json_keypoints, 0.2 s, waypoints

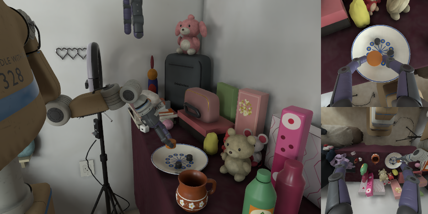R 336 -85 482, 0 0 -100, 0 100 0, 126, tips 0 -74 146, 0 74 147. L 496 177 78, 56 -12 -82, -21 -98 0, 32, tips 0 25 146, 0 -24 146. Camera 267 -577 496, 23 91 -34, 97 -25 0
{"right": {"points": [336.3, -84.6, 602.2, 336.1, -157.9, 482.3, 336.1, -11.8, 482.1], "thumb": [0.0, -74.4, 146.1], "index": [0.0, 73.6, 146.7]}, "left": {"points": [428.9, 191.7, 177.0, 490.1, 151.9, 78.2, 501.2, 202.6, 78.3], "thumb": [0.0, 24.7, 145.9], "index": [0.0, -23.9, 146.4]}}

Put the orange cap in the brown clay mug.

{"right": {"points": [336.4, -84.7, 601.9, 336.3, -157.8, 482.0, 336.3, -11.7, 481.9]}, "left": {"points": [427.2, 164.1, 219.6, 490.0, 132.1, 120.7, 497.9, 168.8, 121.0], "thumb": [0.0, 15.2, 143.1], "index": [0.0, -9.9, 142.4]}}
